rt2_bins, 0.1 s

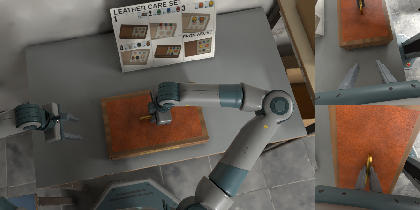R 454 -168 89, -1 21 -98, -100 -2 0, 12. L 450 126 122, 1 -34 -94, -100 -4 0, 60. Base. Camera 145 -124 1264, 29 -6 -95, -17 -99 1

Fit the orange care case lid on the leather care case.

0 128 128 128 128 128 128 255 128 128 128 128 128 128 136 128 128 128
